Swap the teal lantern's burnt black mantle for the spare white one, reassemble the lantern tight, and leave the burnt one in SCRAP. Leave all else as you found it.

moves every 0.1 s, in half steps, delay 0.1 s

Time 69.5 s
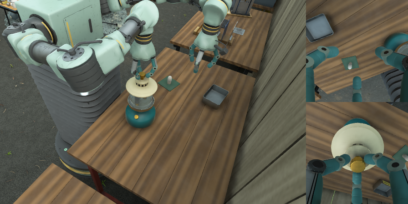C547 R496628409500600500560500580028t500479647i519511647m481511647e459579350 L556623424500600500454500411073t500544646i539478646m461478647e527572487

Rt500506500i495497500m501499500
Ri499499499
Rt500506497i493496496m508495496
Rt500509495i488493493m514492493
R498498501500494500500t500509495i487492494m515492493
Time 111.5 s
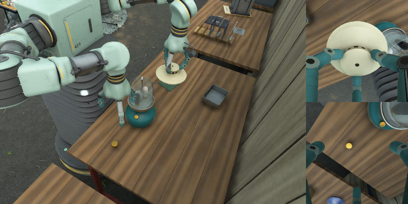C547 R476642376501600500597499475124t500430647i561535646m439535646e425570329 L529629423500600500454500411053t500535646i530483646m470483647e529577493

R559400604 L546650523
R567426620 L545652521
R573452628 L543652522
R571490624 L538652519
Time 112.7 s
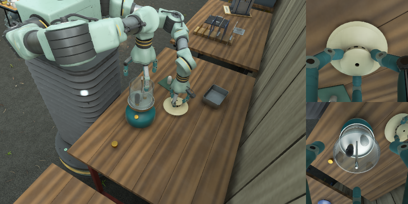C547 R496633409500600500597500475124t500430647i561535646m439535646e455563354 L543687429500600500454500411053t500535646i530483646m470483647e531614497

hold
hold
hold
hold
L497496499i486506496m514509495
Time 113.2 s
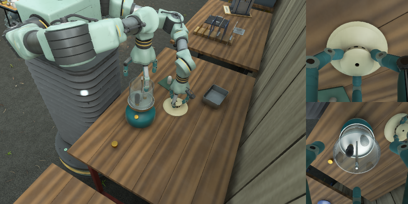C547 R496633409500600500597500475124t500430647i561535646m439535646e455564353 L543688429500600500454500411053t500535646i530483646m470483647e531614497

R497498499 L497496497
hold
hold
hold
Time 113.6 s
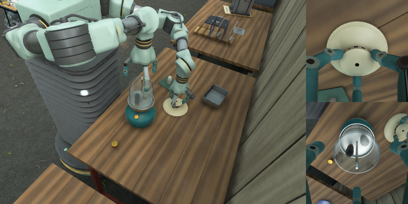C547 R496633409500600500597500475124t500430647i561535646m439535646e455564353 L543688429500600500454500411053t500535646i530483646m470483647e531614497

hold
R498516501
R497536503
R497554503
R497560503
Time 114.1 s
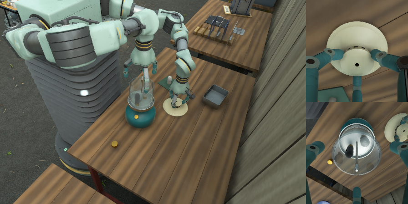C547 R496636409500600500597500475124t500430647i561535646m439535646e455565353 L543688429500600500454500411053t500535646i530483646m470483647e531614497

R498558501
R498552501
R497536499
R496520501
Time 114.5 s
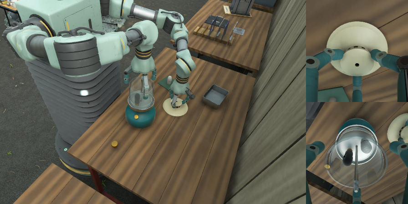C547 R497646409500600500597500475124t500430647i561535646m439535646e458571353 L543688428500600500454500411053t500535646i530483646m470483647e531614497

hold
Li487508496m515508496
hold
hold
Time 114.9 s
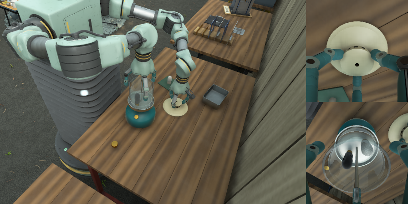C547 R496647409500600500597500475124t500430647i561535646m439535646e458572353 L543688429500600500454500411053t500535646i530483646m470483647e531614497

R497498499t500505499i495497500m505497500 Lt500495499i493503498m507504498
Lt500499500i499500500m499500500
Rt500504500i495497500m505497500 Lt500501500i501499500m498500500
Rt500502500i495497500m505497500 Lt500503500i502498500m497499500
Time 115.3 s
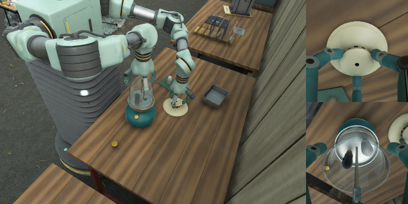C547 R496647409500600500597500475115t500435646i557532646m443532646e458572353 L543688429500600500454500411055t500536647i531483647m469482647e531614497

R498498501i495497500m505497500 Lt500504500i503498500m497499500
Rt500502500i495497500m505497500 Lt500508500i506496500m493496500
Rt500503500i495497500m501500500 Li506496500
Rt500504500i499500500
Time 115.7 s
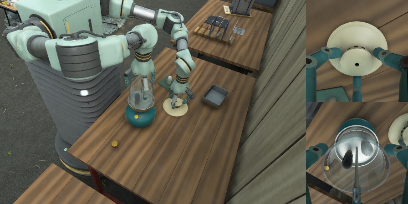C547 R496647409500600500597500475107t500437646i552530646m447530646e458572353 L543688428500600500454500411067t500542647i535480647m464480647e531614497

Rt500500501i498499501m503499501
Rt500504501i492496501m509495501
Rt500509500i485492500m515492500 L498498501
Rt500512500i482490499m518490499
R498484501
R496462501
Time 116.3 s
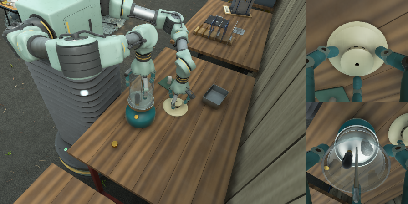C547 R496647409500600500597500475104t500438647i551529647m448529646e458572353 L543688429500600500454500411073t500545647i538478647m461478647e531614497

R498426501
R496390501i483492499m517492499
R498364501
R496350501
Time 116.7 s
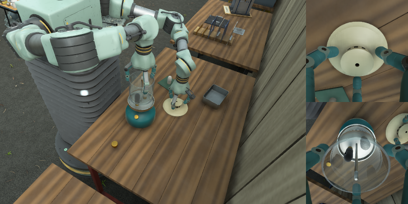C547 R497637409500600500597500475104t500438647i551528647m448529646e456567353 L543688429500600500454500411073t500545647i538478647m461478647e531614497

R499346492500502500500
R503350475500504500500
R511362446500510500500
R519382417500516500500
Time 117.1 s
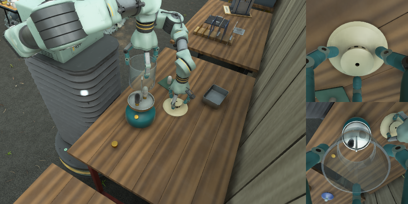C547 R497615408500600500596500474104t500438647i551529646m448529646e451554355 L543688429500600500454500411073t500545647i538478647m461478647e531614497

R524418393500522500500
R528460377500526500500 L497496499
R528510377500528500500 L498482501
R524558387498528501500 L498458501
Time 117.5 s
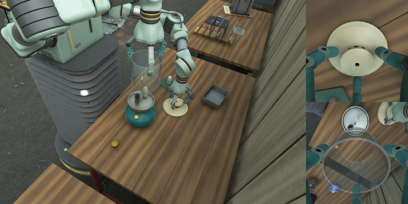C547 R502604390500600500592500462104t500439647i551529646m448529646e442548352 L543688428500600500454500411073t500545647i538478647m461478647e531614497

R520594404498528501500 L494422500
R518616415497528499500 L485388495500502500500
R517626424499526498500 L467368487500504500500
R515628425499526498500 L443362476501506502500
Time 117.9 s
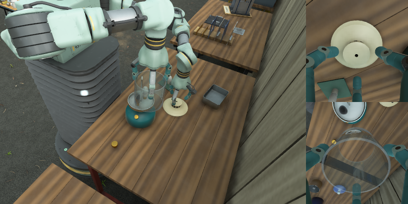C547 R505617377500600500587500450103t500439647i551529646m448529646e442555346 L542677428500600500454500411073t500545647i538478647m461478647e531609498

R516630427500524500500 L421370465501510502500
R516630427500524500500 L402380455501512502500
R516630427500524500500 L395388452500514500500
R516628427499526498500 L389394450500514500500
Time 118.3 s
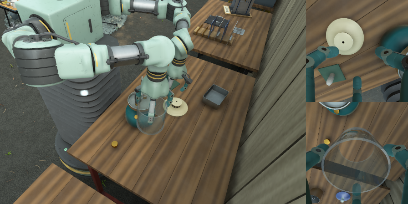C547 R508636366500600500580500440104t500439647i551529646m448529646e443567340 L531658423500600500450500413073t500545647i538478647m461478647e532597494

R516628427499524498500 L387394448500514500500
R516626427499524498500 L385396449500514500500e477442425
R514618434500522500500 L385396449500514500500e471440423
R512600444498520501500 L385396449500514500500e465440419
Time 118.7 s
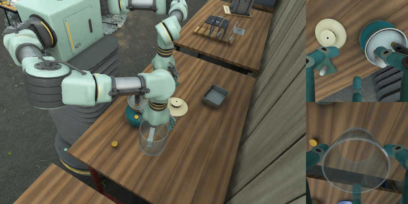C547 R511658354500600500571500429104t500439647i551529646m448529646e444583336 L513641414500600500443500418073t500545647i538478647m461478647e528585482

R508572460 L387406448500514500500e462446416
R504540477497508499500 L387428450501514502500e459458415
R501516491499504498500 L403466457501512502500
L431512472
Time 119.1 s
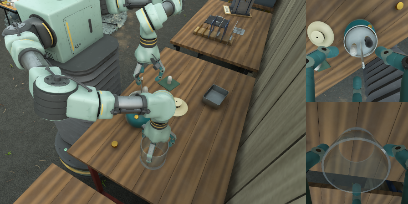C547 R512668348500600500566500425104t500439647i551529646m448529646e445589335 L497629405500600500437500422073t500545647i538478647m461478647e523577470

L460536486
L483534496
hold
hold
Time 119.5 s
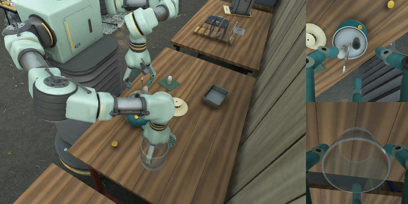C547 R512668348500600500566500425104t500439647i551529646m448529646e445590335 L492634403500600500436500423073t500545647i538478647m461478647e522580467

hold
hold
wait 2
R500494506 L500498506
L503498507
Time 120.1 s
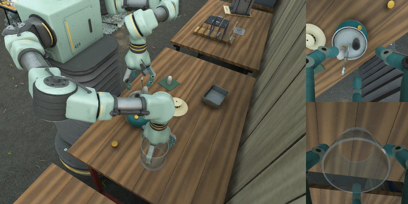C547 R512668348500600500566500425104t500439647i551529646m448529646e445590335 L492634403500600500436500423073t500545647i538478647m461478647e522581466

hold
hold
hold
hold
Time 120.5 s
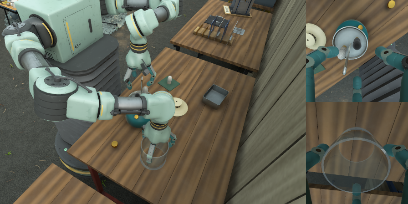C547 R512668349500600500566500425104t500439647i551529646m448529646e445589335 L492634404500600500436500423073t500545647i538478647m461478647e522581467

L497506503t500496500i496502500m504502500
L497514503t500488500i490506500m511506500
L497522503t500488500i490506500m511506500
L499526503t500488500i489506500m511506500
L499526503t500498499i497502499m503502499
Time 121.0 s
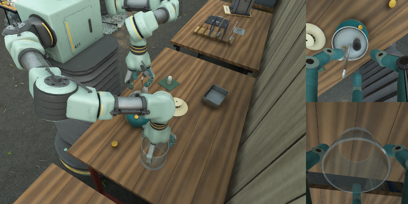C547 R512668349500600500566500425104t500439647i551529646m448529646e445589336 L492637404500600500436500423048t500532647i528483647m472484647e522583467

L498526501499498498500t500494498i493504497m508504497
L499526503t500498500i498501500m502501500
L499526503t500496500i495503499m505503499
L499526503500498500500t500494498i492505497m509505497
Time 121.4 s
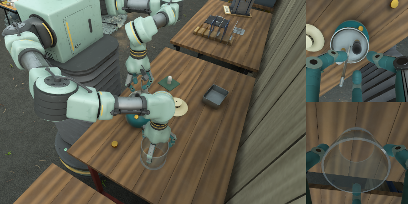C547 R512668349500600500566500425104t500439647i551529646m448529646e445589336 L492641403500600500437500423038t500527646i524486646m477487646e523585466

L499526503t500501500i501500500m500500501
L499526503t500498500i498501500m503502500
L499528503t500501502i503498503m496498502
L499530503t500499500i498501500m503502499
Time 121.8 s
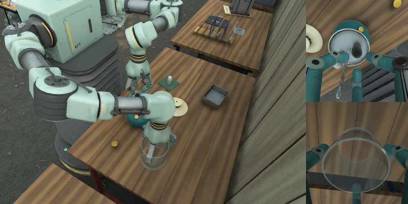C547 R512668349500600500566500425104t500439647i551529646m448529646e445589336 L492645403500600500437500422032t500525645i521488645m481489646e523588466

L497534503t500501501i502499501m497498501
L497542503
L497544503
L499534503
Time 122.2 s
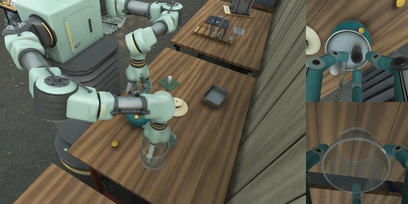C547 R512668349500600500566500425104t500439647i551529646m448529646e445589335 L492651403500600500437500422035t500526647i522487646m478488646e523591466

hold
hold
hold
hold
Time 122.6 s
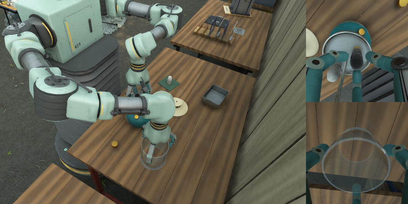C547 R512668349500600500566500425104t500439647i551529646m448529646e445589335 L492654403500600500437500422036t500526647i523487646m478487647e523594466

Lt500496500i497502500m504502500
Lt500495500
Lt500495500i496502500m504503500
Lt500495500i496502500m504503500
Lt500495500i496502500m504503500
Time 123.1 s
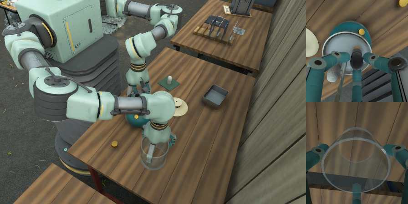C547 R512668349500600500566500425104t500439647i551529646m448529646e445589335 L492654403500600500437500422027t500521647i519489646m482490647e523594466

Lt500495500i496502500m505502500
Lt500499500i500501500m501500500
Lt500496498i496503498m505503497
L500496504t500495497i494503497m506504496
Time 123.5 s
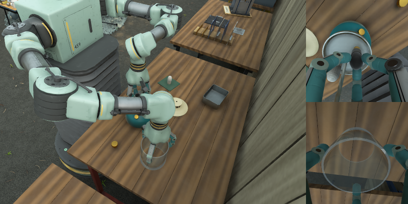C547 R512668349500600500566500425104t500439647i551529646m448529646e445589335 L492654403500600500437500422022t500518647i518490647m484491647e523594466

L499474503
Ri482492499m517493500 L499446503t500496498m505503498e498472501
L499406503e494444500
L497376503e490422502
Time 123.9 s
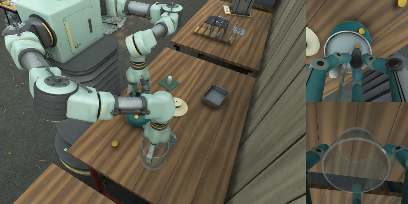C547 R512668349500600500566500425104t500439647i551529647m448529646e445589336 L492649403500600500437500422021t500517646i517490646m484491646e523591466

L497356503e487408505
L500348504
L507348508500502500500
L523358514499504498500
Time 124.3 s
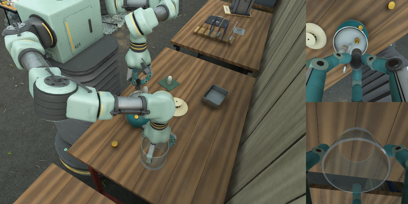C547 R512668349500600500566500425104t500439647i551529647m448529647e445589335 L492630403500600500437500422021t500517646i517490646m484491647e522580467

R500496504 L554402528499508496500
L588454542499510492500
L613506552498514490500
L627536555498514490500
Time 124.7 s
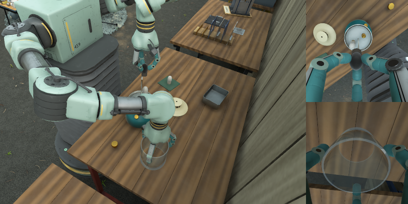C547 R512668349500600500566500425104t500439647i551529647m448529647e445589336 L500616407502600499434501425021t500517646i517490646m484491647e520567472

L630552556500516489500
L630558556499516487500
L628558556499516487500
L629558558497516488500e528546569
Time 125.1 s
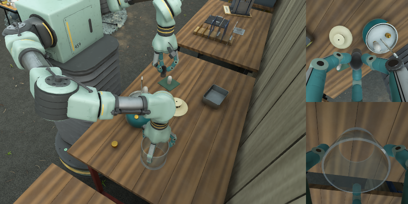C547 R513668349500600500566500425104t500439647i551529647m448529647e445589336 L522625416508600498428505431021t500517646i517490646m484491647e526571487

L629560558497516488500
L629560558497514488500
L628560556499514487500
L628560556499516487500
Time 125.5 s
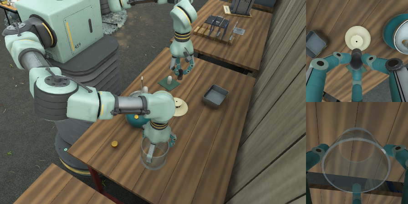C547 R513668349500600500566500425104t500439647i551529647m448529647e445590336 L540633423513599497423508436021t500517646i517490646m484491647e529576494

L628560556499516487500
L628560556498516490500
L628558556498516490500
L628560556497516488500
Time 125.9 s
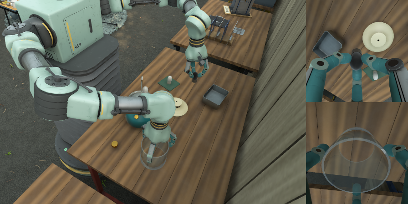C547 R513668349500600500566500425104t500439647i551529647m448529647e445589336 L559642431518598495419512442021t500517646i517490646m484491647e531582502

L628558556497516488500
L628560556499514487500
L628562556499514487500
L623566554499514487500
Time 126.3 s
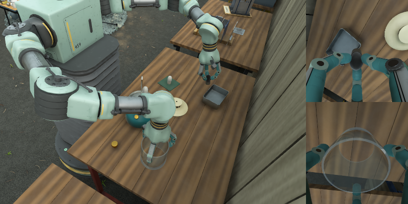C547 R513668349500600500566500425104t500439647i551529647m448529647e445589336 L581653440523597492415516450021t500517646i517490646m484491647e532591506

L607578546498514490500
L584590537498510490500
L555592525
L530584516500504496500
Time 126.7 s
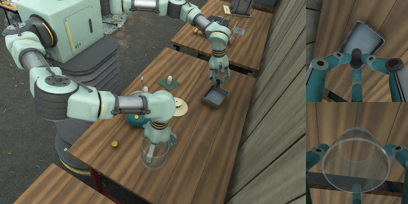C547 R513668349500600500566500425104t500439647i551529647m448529647e445589336 L596665446527596490413520455021t500517646i517490646m484491647e532600504

L512558508
L501530504499502498500
hold
hold
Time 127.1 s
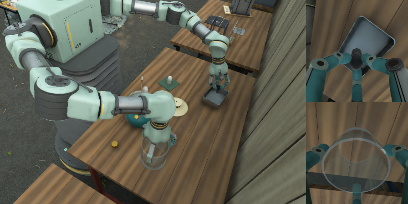C547 R513668349500600500566500425104t500439647i551529647m448529647e445589335 L598673447527596490413520456021t500517646i517490646m484491647e532604503

L496498501
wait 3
L496496500
L493496499
hold
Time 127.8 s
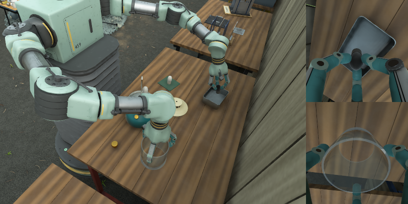C547 R513668349500600500566500425104t500439647i551529647m448529647e445589336 L598673447528595490413521456021t500517646i517490646m484491647e532605503

hold
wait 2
L498516501
L500538500
L500558500
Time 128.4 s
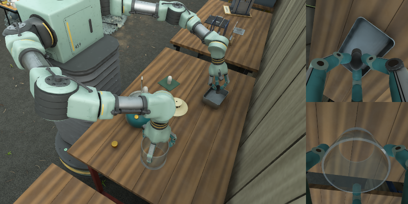C547 R513668349500600500566500425104t500439647i551529647m448529647e445589336 L598673447528595490413521456021t500517646i517490646m484491647e532605503

L498564501
L497556503
L497544503
L496526501t500497499i495504497m506503497
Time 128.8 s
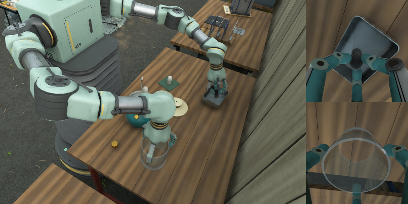C547 R513668349500600500566500425104t500439647i551529647m448529647e445589336 L598683446528596490413520456021t500517646i517490646m484491647e531611501

L496512501
hold
hold
hold
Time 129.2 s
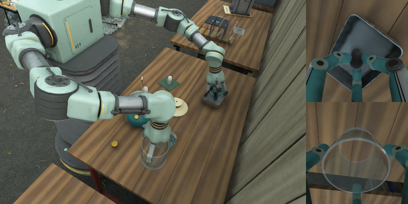C547 R513668349500600500566500425104t500439647i551529647m448529647e445589336 L598686446528595489413521456021t500518647i517491646m484491646e531612500

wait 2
L496496501500498500500t500497499i496502499m504502499
Lt500499500i499501500m501501500
L496494501t500501500i501500500m499500500
L496490501500500500500t500502500i502499500m498499500
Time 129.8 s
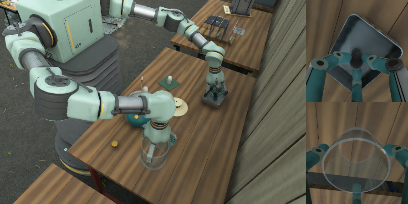C547 R513668349500600500566500425104t500439647i551529647m448529647e445589336 L598686447528596490413520455023t500519647i518490646m484491647e531612500

L496472501t500503499i503498499m497498499
L493448503t500504500i504498500m496498500
L480418508501500502500t500506500i504497500m495497500
L458398519501500504500t500505500
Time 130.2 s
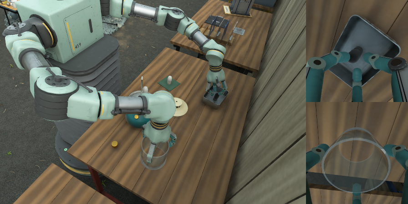C547 R513668349500600500566500425104t500439647i551529647m448529647e445589336 L598682447528596490413520455030t500522647i521489646m480489646e531611501

L428406535504500509500e504444569
L399426549505500513500m499499500
L379452559507500517500
L369466561507500519500
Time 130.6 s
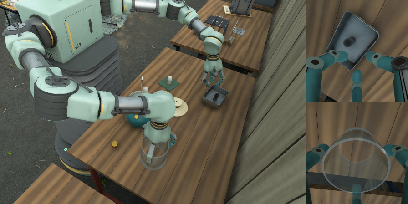C547 R513668349500600500566500425104t500439647i551529647m448529647e445590335 L588670451524597491412518456037t500526647i523487646m477487646e532602511

L366474562507500519500
L362478564507500519500
L362478564506500519500
L362480564506500519500
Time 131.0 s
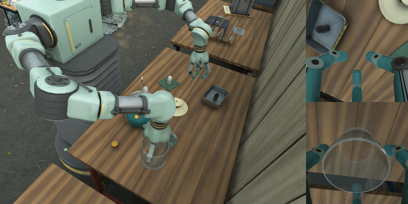C547 R513668349500600500566500425104t500439647i551529647m448529647e445590336 L568666460516599495411512456037t500526647i523487646m477487646e530597525

L362480564506500519500
L366488562508500520500
L377508558507500519500
L395536549507500517500
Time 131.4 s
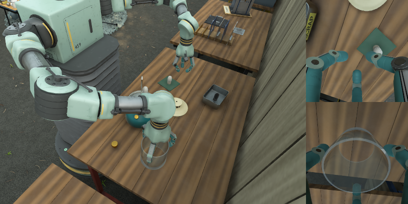C547 R513668349500600500566500425104t500439647i551529647m448529647e445590336 L546664471505600498410504457037t500526647i523487646m477487646e525595540

L424558535
L452564521
L476550510
hold
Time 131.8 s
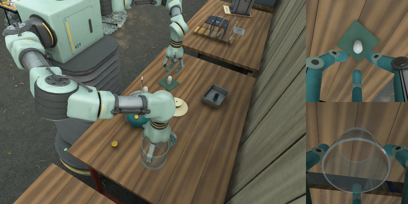C547 R513668349500600500566500425104t500439647i551529647m448529647e445590336 L537671475501600500410500457037t500526647i523487646m477487646e524598543

hold
hold
hold
hold
L500514500
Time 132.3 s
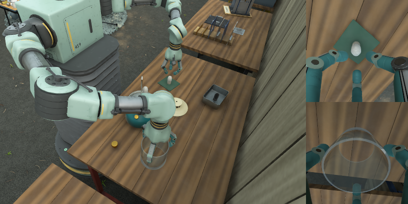C547 R513668349500600500566500425104t500439647i551529647m448529647e445590336 L536674475500600500410500457037t500526647i523487646m477487646e524600543

L502532499
L502548499
L500554500
L498554501
